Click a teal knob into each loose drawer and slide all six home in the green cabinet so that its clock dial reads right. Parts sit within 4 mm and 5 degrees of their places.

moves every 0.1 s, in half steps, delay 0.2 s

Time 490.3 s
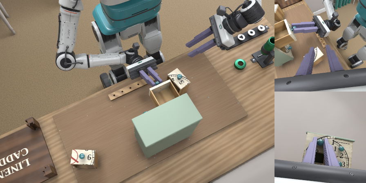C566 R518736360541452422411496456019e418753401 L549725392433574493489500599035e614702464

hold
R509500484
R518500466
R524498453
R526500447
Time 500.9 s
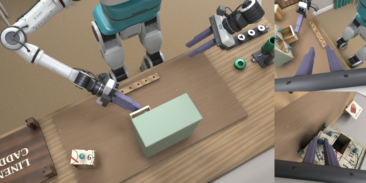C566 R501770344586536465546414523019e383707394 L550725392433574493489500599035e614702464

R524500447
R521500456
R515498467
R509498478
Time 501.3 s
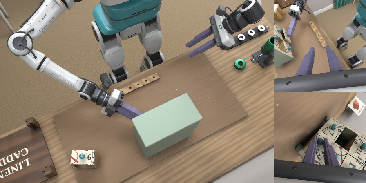C566 R506770333586536465546414523019e392705386 L550725392433574493489500599035e614702464

R505498485
R503500492
hold
hold
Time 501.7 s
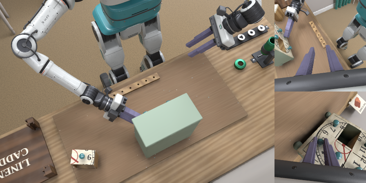C566 R507770330586537465546414523019e394704384 L549725392433574493489500599035e614702464

R500500500500500500515
hold
hold
hold
hold
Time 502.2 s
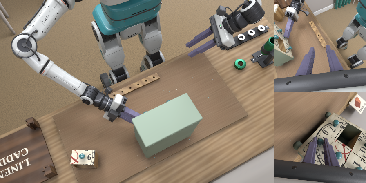C566 R508769330586537465546414523034e394704384 L549725392433574493489500599035e614702464

hold
R485496506502502501500
R463490517508508501500
R439484518518518497500
R423482504529528495500
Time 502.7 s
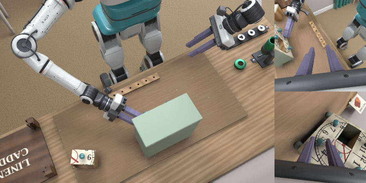C566 R505769331586537464546414521034e390704387 L550725392433574493489500599035e614702464

R422482489534530494500
R432484482534530494500
R437484475534530492500
R432484471539532492500
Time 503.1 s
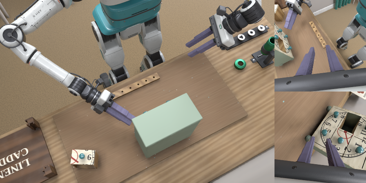C566 R489765331579543456545411493034e379701398 L549725392433574493489500599035e614702464

R428482468541534490500e476494534
R431482467541532490500
R432484465543532491500
R434478463544532489500
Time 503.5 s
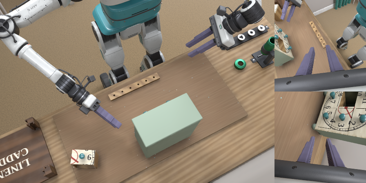C566 R474762325571552452532416457034e373699404 L550725392433574493489500599035e614702464

R434482465544530487500
R434482463544528487500
R435480462546526488500
R435480462546526490500
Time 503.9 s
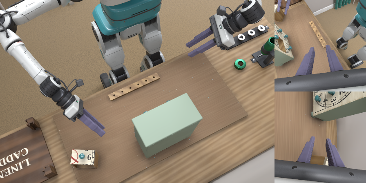C566 R459757317565562455511434426034e372697406 L550725392433574493489500599035e614702464

R433480461546524490500
R434480459547522490500
R438480458545520492500
R442484458540518494500
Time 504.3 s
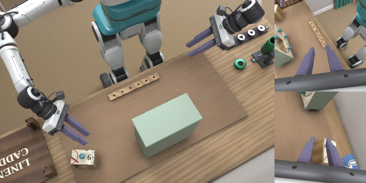C566 R444753308564570467491464407034e377698399 L549725392433574493489500599035e614702464

R456490460534514494500
R482504467528510497500
R500512475520508498500
R502510488508504501500
